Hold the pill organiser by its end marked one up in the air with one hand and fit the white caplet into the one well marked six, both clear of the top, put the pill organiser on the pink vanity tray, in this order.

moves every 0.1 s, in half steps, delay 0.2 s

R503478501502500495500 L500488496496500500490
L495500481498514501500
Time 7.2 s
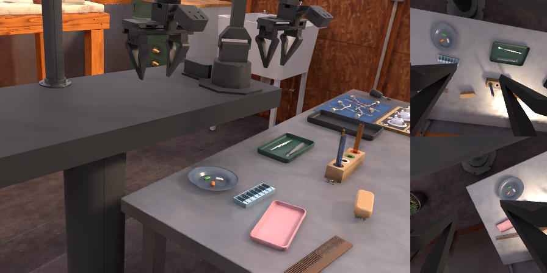C523 R479559459498600499571502571066 L548558501500600502571499570066

R503478501502500495460 L485520459501534502500
R510494505497494493460 L474540431505556502500
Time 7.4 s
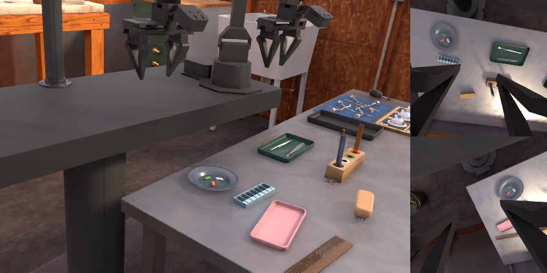C523 R479559459498600499571502571066 L548558501500600502571499570056

R522520513491486488486 L464552411506570504500
R536546523487476481500 L459558402508578504500
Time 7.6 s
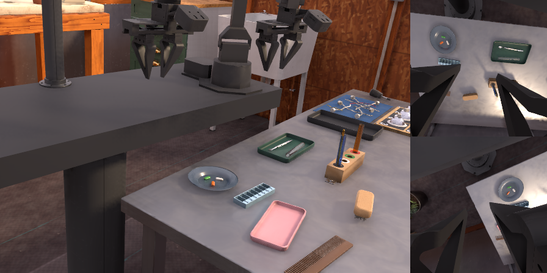C523 R479559459498600500571502571035 L547560500499600503575498566056

R544564533483468477500 L460562400509580501500
R547572536481464473500 L462562399508580499500
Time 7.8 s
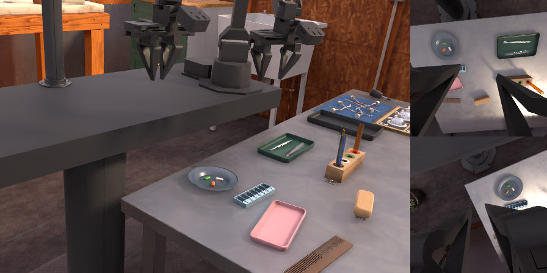C523 R481561459501600497568502573021 L544566492499600508589498546056

R553576534480464469500 L462564399508582499500
R554578531482466468500 L461562397507582497500
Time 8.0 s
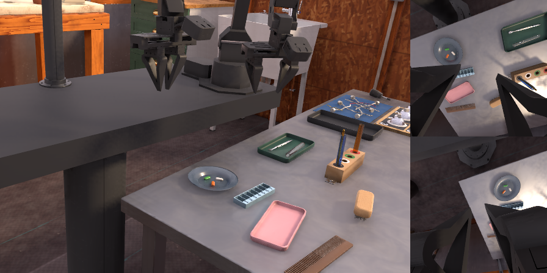C523 R484567461507599493562502579021 L542572485500599511597497525056

R556578530482466468500 L463560396509582495500
R554578531484466468500 L463558394508580493500
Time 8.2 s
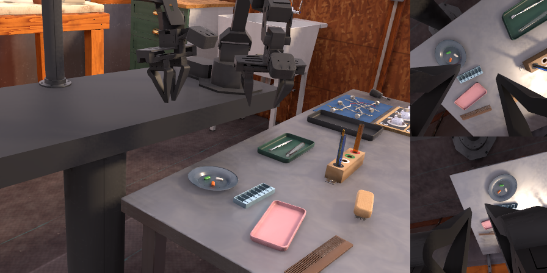C523 R488574464515598488554502584021 L539579478503599515600497502056

R554576531487466466500 L461558395508580493500
R555584533489466466500 L465564400505578492500
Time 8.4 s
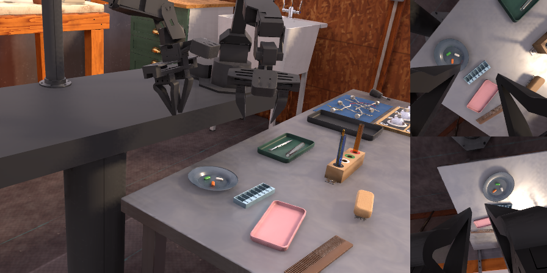C523 R493581466524596485547502588021 L536585470507598517598496479056

R552594532489466466500 L468574408505572492500
R545600528491472471500 L474582424502558493500
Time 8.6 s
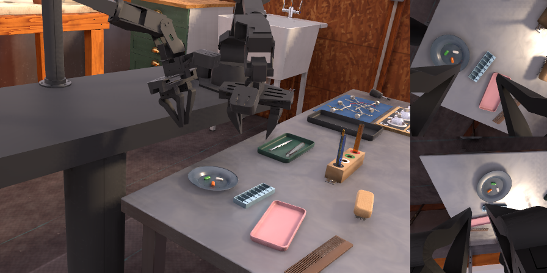C523 R496587467531594484541502591021 L534589464512598518593496463056

R531596525494478479500 L482584445498540494500
R520582520499486485500 L489576464496522495500
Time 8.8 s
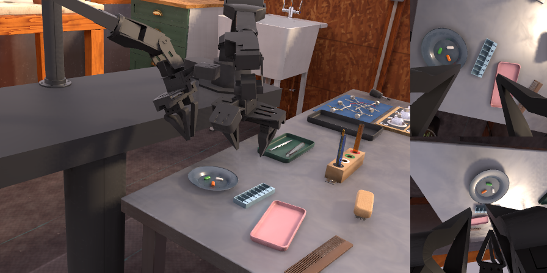C523 R501597470542589485531501595021 L531598456518597518580496440056

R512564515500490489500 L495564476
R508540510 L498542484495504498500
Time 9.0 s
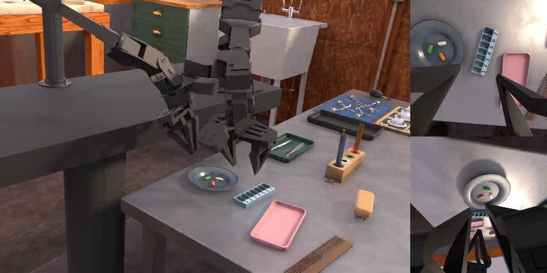C523 R503606471548587486526501596021 L530607453521596517573496432056

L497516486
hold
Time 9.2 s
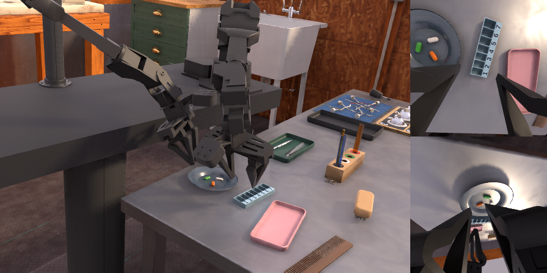C523 R503612472549586487525501597021 L530614452523596517572495431056

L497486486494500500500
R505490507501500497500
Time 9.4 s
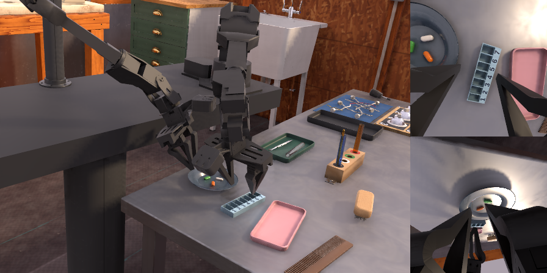C523 R504614472550586487524501597021 L530616452523596517572495430056

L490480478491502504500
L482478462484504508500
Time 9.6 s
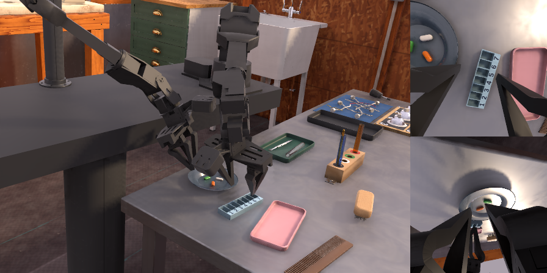C523 R504614472550586487523501597021 L530617452523596517572495430056

L471476447475506514500
L463476435468508518500
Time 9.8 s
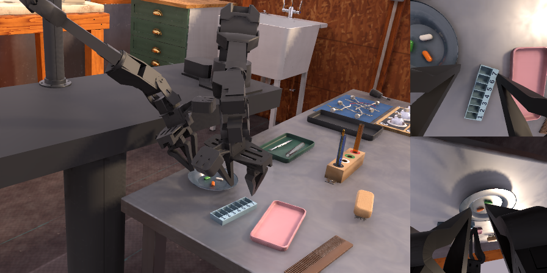C523 R503615472550586487523501597021 L530617452522596517572495430056

L461480429467506521500
L461482429465506522500
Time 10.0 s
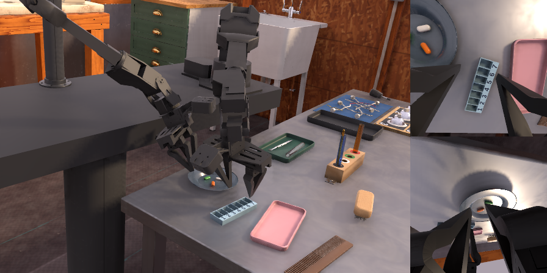C523 R503615472550586487523501597021 L528617449519597512571494430056

L467492435470504518500
L476504447475504514500
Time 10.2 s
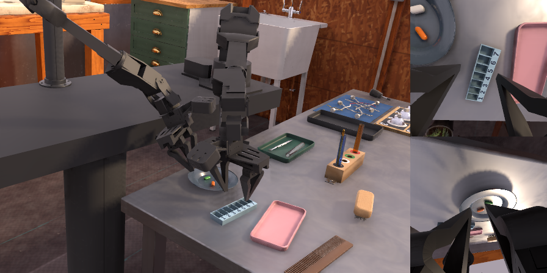C523 R503615472550586487523501597021 L525617444514599504570493429056

L485508459482502509500
L493508470
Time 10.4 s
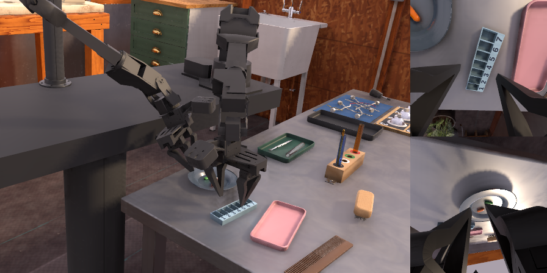C523 R503615472550586487523501597021 L523617441510599498570492429056

L498498477
L499488481
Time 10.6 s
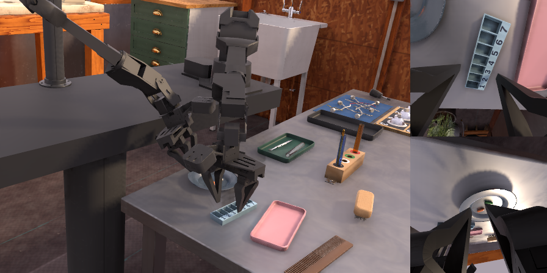C523 R503615472550586487523501597021 L521621438507600494570491429056

hold
L500478483
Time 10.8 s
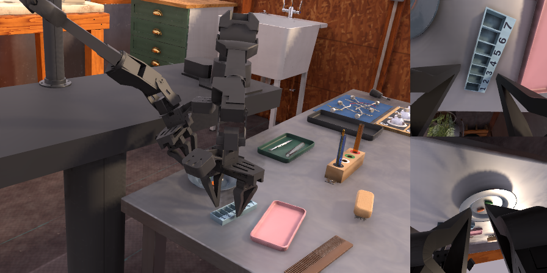C523 R503615472550586487523501597021 L521623438507600494570491429056

L500478483493500503492
L503480484
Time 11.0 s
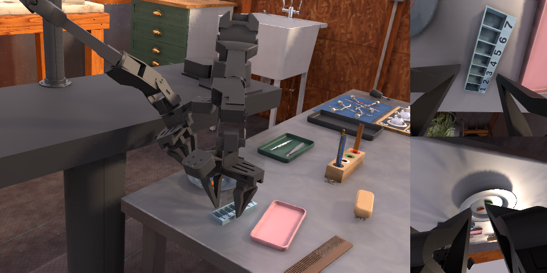C523 R503615472550586487523501597021 L521623438507600494570491429056

L505482485494502502460
L508484486494502500460
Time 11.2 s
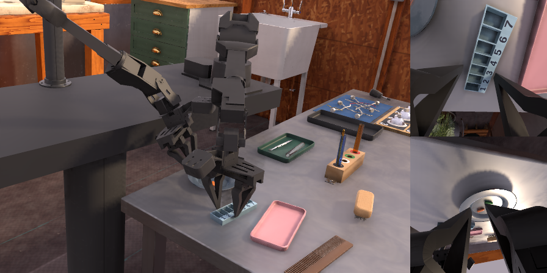C523 R503615472550586487523501597021 L521623438506600493570491429048

L508484486494500500490
L508484486494500500490
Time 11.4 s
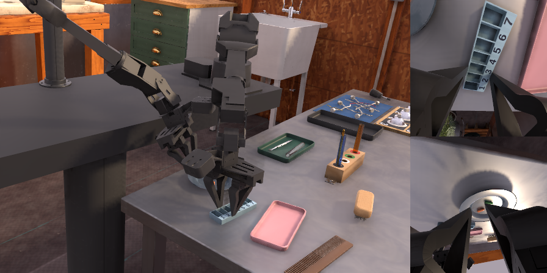C523 R503615472550586487523501597021 L521623438506600493570491429035

L508484488496500501490
hold
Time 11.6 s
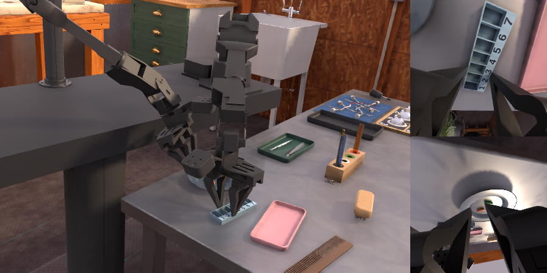C523 R503615472550586487523501597021 L521623437506600492569490429035

hold
hold
hold
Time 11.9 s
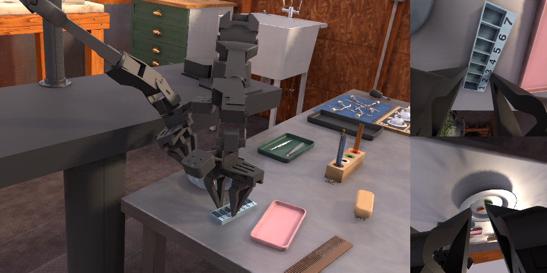C523 R503615472550586487523501597021 L521623437506600492569490428035

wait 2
L517450494494496500500
L526418501492488501500
L538404511490468502500
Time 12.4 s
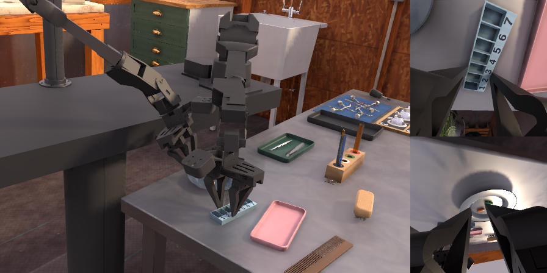C523 R503615472550586487523501597021 L521623437506600493569491428035

L548396510487446500500
L551412511487432500500
